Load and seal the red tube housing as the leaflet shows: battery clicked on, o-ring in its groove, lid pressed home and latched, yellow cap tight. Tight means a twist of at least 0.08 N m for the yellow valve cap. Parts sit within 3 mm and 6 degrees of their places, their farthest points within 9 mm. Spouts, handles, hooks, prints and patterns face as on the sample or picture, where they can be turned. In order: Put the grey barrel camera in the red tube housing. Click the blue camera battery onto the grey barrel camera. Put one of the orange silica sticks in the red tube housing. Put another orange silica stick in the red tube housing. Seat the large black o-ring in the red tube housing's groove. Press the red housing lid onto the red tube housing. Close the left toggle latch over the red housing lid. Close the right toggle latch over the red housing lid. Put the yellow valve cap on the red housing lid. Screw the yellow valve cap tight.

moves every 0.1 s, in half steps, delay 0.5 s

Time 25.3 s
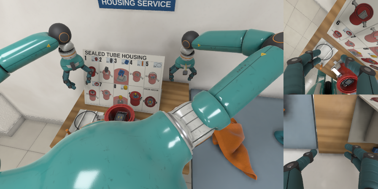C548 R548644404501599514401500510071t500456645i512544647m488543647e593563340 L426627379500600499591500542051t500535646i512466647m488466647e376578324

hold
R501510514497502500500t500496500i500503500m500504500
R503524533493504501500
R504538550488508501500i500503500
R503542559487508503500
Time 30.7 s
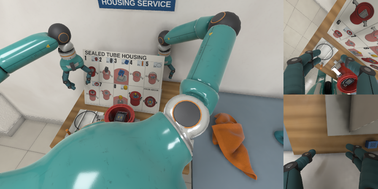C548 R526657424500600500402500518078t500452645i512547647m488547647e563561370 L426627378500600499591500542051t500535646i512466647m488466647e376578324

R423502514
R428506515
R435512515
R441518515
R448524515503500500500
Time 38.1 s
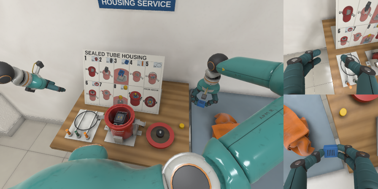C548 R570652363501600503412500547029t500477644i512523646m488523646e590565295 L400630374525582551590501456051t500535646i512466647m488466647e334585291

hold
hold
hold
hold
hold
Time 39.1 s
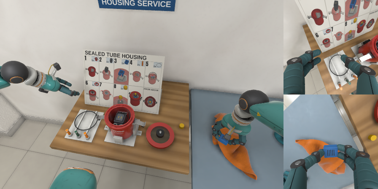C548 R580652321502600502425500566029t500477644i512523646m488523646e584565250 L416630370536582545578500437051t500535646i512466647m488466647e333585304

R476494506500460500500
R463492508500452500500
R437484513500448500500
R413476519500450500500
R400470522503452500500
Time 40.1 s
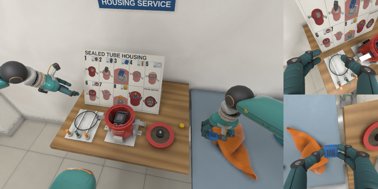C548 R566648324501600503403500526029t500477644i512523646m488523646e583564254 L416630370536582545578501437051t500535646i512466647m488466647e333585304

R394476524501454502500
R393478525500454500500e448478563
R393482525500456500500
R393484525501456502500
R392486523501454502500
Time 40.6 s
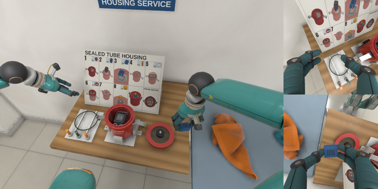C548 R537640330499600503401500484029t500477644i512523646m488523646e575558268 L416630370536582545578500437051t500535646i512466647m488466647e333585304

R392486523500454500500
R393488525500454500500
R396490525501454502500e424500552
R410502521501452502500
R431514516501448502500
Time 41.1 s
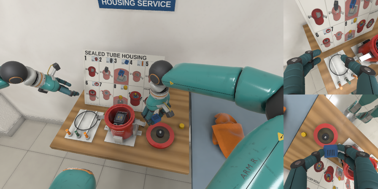C548 R508635337497600503417500445029t500477644i512523646m488523646e561554285 L416630370536582545578500437051t500535646i512466647m488466647e333585304

R456520512501452502500
R475524507501462502500
R487520503501472502500
R494514502500482500500t500535482i500471488m500470487
R498506501500490500500
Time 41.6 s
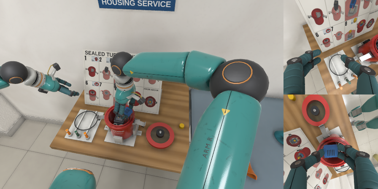C548 R480633343496600502448499414029t500477644i512523646m488523646e541555300 L416630370536582544578500437051t500535646i512466647m488466647e333585304

hold
R500500500
hold
hold
R500510503509500505500
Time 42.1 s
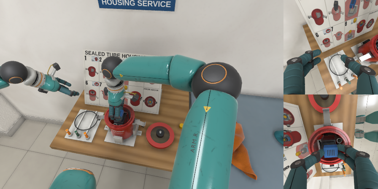C548 R473638345495600500479499402029t500477644i512523646m488523646e536560305 L416630370536582545578501437051t500535646i512466647m488466647e333585304

R499518506516500511500
R502520506516500511500
R501514504513500507500
R500512503508500504500
R498508501
R500506500
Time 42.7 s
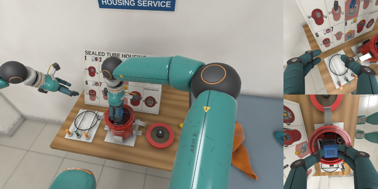C548 R472639346494600503480502402029t500477644i512523646m488523646e537561305 L416630370536582545578500437051t500535646i512466647m488466647e333585304

R502504496
R504502495497500500500
R505502494495500496500
R503502498492500493500
R498502501489500493500
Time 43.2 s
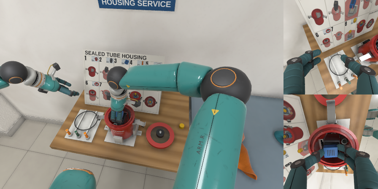C548 R472643347488598512480510402029t500477644i512523646m488523646e541562304 L416630370536582545578500437051t500535646i512466647m488466647e333585304

R498504501487500493500
R498506501488500491500
R497508502
R497514502496500498500
R500518503
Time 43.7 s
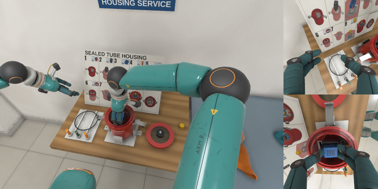C548 R473644346491599508480506402029t500477644i512523646m488523646e539563305 L416630370536582545578500437051t500535646i512466647m488466647e333585304

R500522503
R498528501
R500532500
R500536500
R500538500
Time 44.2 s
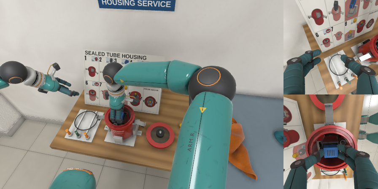C548 R473644346495600501480500402029t500477644i512523646m488523646e535564307 L416630370536582545578501437051t500535646i512466647m488466647e333585304

R500538500i500471489m500471488
hold
hold
hold
R499528498
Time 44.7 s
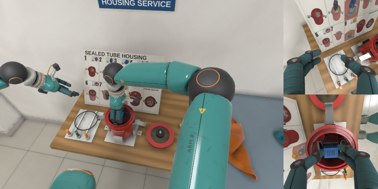C548 R473645347495600501480500402029t500477644i512523645m488523646e535564307 L416630370536582545578501437051t500535646i512466647m488466647e333585304

R499516498
R499508498
R499500498
R499496498
R500492500
R500490500
R498490501
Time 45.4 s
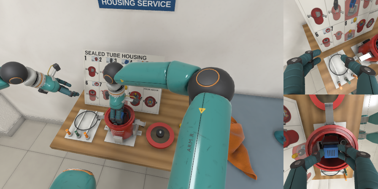C548 R473644347495600500480499402029t500477644i512524646m488524646e535564307 L416630370536582544578500437051t500535646i512466647m488466647e333586304

hold
R500498500
hold
hold
hold
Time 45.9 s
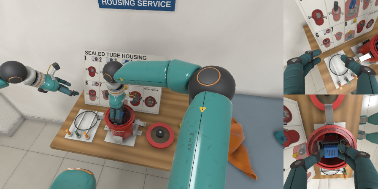C548 R473643346495600501480500402029t500477644i512524646m488524646e535563306 L416629370536582545578501437051t500535646i512466647m488466647e333585304

R500506500t500519493i500484495m500484495
R500512500t500499500i500499500m500499500
Rt500499500i500501500m500501500
Rt500498500i500503500m500503500
R500484500t500498500i500504500m500504500e496486495
R500470500t500495500i500506500m500506500
R500466500t500493500
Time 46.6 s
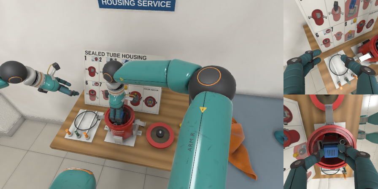C548 R473643346495600501480500402030t500477644i512524646m488524646e536563306 L416630370536582545578501437051t500535646i512466647m488466647e333585304

R499478498500500500500
R500486500t500497501i500502500
hold
hold
hold
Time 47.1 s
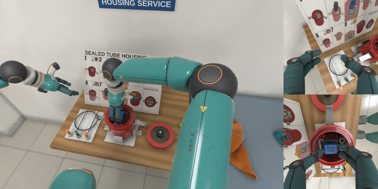C548 R473639347495600501480500402040t500472645i512529646m488529646e535561306 L416629370536582545578501437051t500535646i512466647m488466647e333585304

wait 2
R500502500
hold
R501502502
hold
R500502500
R500500500500498500500 Lt500496500i500504500m500505500
R511496501503488498500 L499504496496506508500t500495500i500505500
R525492503507478492500 L499508488489512516500t500495500i500505500m500505500
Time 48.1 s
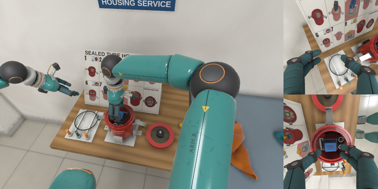C548 R473637347495600501480500402047t500467646i512532646m488531646e535560305 L416630370536582545578501437051t500535646i512466647m488466647e333585304

R542486505511464489500 L498516474487514523500t500495500i500505500m500505500
R555482506515452486500 L493526458487516525500t500495499i500504499m500504499
R561480506516446485500 L488534446487518525500t500485496i500511497m500512497
R562480505516444485500 L487540441484518525500t500495499i500504499m500504499
R565480505516444485500 L487548437484518525500t500502501i500500501m500499501
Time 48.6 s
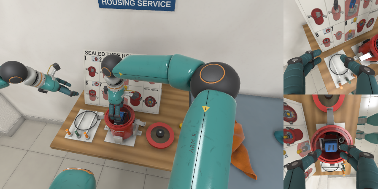C548 R473637347496600502484501401047t500467646i512532646m488531646e536560305 L416630370535583543577501436047t500532646i512469647m488469647e333585304

R566482507518444484500e552488460 L488552436485518527500
R566486507518444484500e553492457 L488556436485518527500i500497501
R566490507516442485500e554500456 L489556440486516524500
R566494507516442485500e556504451 L489550450488514520500
R565498505518444484500 L492544461489512519500
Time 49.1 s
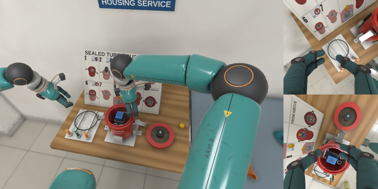C548 R490632349505598517533514407047t500467646i512532646m488531646e548556297 L413639356519595526563508423025t500521644i512478645m488479645e336584307

R561498506518444484500 L496532472493508513500
R561502506516444485500 L498522481495506509500
R561504506516444485500
R561506506518444484500 L499502498
R559506507518444484500 L500500500
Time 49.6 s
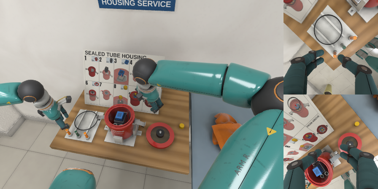C548 R506629351505594533574519435047t500467646i512532646m488531646e560556287 L410652341502599513550510414035t500527646i512475647m488474647e338588309

R558504506516446485500
R552504505515452486500e523510454
R545504506511460489500
R532502505508472491500
R521502504506482495500
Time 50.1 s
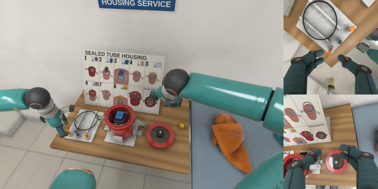C548 R522629353496587549598513484047t500467646i512532646m488531646e574560272 L409657337495599509544510411036t500527646i512474647m488474647e340590311

R510500503503490498500
hold
hold
hold
hold
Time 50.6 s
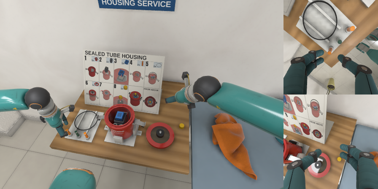C548 R535630354485582555597501525047t500467646i512532646m488531646e581564260 L409657337496599509545510411036t500527646i512474647m488474647e340590311

hold
L500516503t500496500i500504500m500505500
L499530506t500495500i500505500m500506500
L498532504t500495500i500505500
L500524503500502500500t500495500i500505500m500506500
L500514500t500495500i500505500m500506500
Lt500495500i500505500m500506500
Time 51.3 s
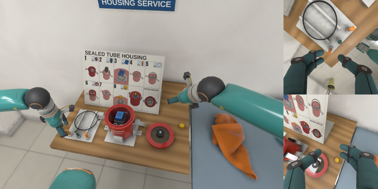C548 R536630355484582555596500529047t500467646i512532646m488531646e581564259 L409657337496599509545510411036t500527646i512474647m488474647e341590311

Lt500495500i500505500m500506500
Lt500495500i500505500m500506500
Lt500495500i500505500m500506500
Lt500495500i500505500m500506500
Lt500495500i500505500m500506500
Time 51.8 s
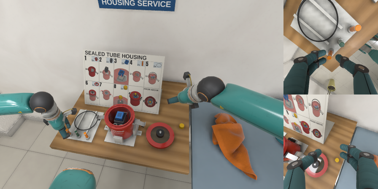C548 R536630355484582555596500529047t500467646i512532646m488531646e581564259 L409664337496600509544510411020t500519646i512482647m488483647e341593311

Lt500495500i500505500m500506499
Lt500499500i500505500
Lt500498499i500502499m500502499
L500498500
L500484500t500497498
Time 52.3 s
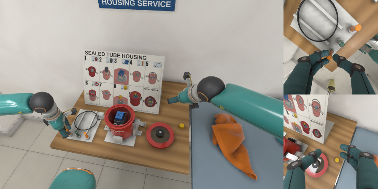C548 R536630355484582555596500529047t500467646i512532646m488531646e581564259 L409664337496600509544510411007t500513646i512488647m488490647e341593311

L501464502500498500500
L506444501500494500500
L514430499500488500500
L539424498500482500500e533462523
L563422497500480500500e557462537
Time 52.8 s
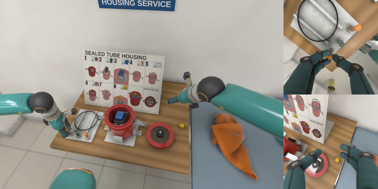C548 R536630355484582555596500529047t500467646i512532646m488531646e581564259 L409663337496600509544510411002t500511646i512490647m488494647e341593311

L582426497500478500500e574468544
L589432497500480500500e584472543
L593436496500480500500e591470539
L595442495497480500500e596470532
L598444495499480498500
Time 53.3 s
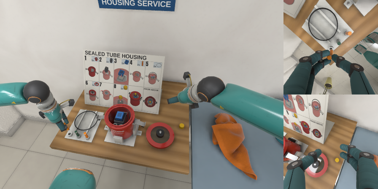C548 R536630355484582555596500529047t500467646i512532646m488531646e581564259 L414646337495599509553510416002t500510645i512490647m488494647e347584316

L598452495500480500500
L599472497500480500500
L596492496500480500500
L582512497502482499500
L563522499502486499500
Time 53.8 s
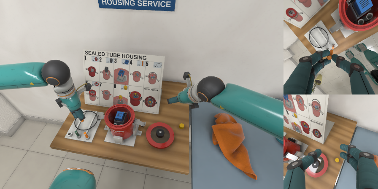C548 R536630355484582555596500529047t500467646i512532646m488531646e581564259 L436630337493599507567510426002t500510645i512490647m488494647e367577324

L543524500502490499500
L527518499502492499500
L513510500
L503504500
hold
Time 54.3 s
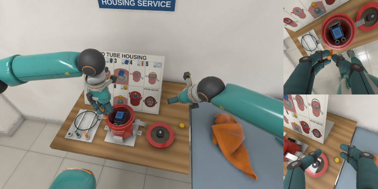C548 R536630355484582555596500529047t500467646i512532646m488531646e581564259 L461624336491599506579510440002t500510645i512490647m488494647e393573327

hold
Lt500498500i500503499
hold
hold
L496516501501500502500
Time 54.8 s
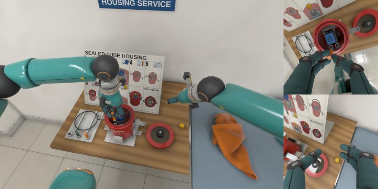C548 R536630355484582555596500529047t500467646i512532646m488531646e581564259 L468628336491599506583510445002t500510645i512490647m488494647e399575327

L492532503502500506500
L495542504
L498540501
L500534500501500502500
L500524500
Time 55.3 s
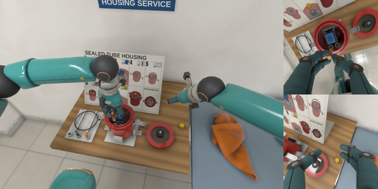C548 R536630355484582555596500529047t500467646i512532646m488531646e581564259 L468628336492599506583510444002t500511646i512490647m488494647e399575327

L500518500
L500516500
L500510500
hold
hold
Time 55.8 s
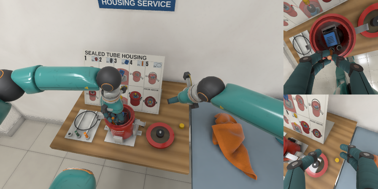C548 R536630355484582555596500529047t500467646i512532646m488531646e581564259 L467638336488599507582514445002t500511646i512490647m488494647e400580328

L500502500t500498499i500502499m500500499
L498504501t500499500i500501500m500500499
Lt500501500i500499500m500499500
L500502500t500503500i500498500m500498501
Lt500504500i500496500m500496501
Lt500505500i500495500m500494501
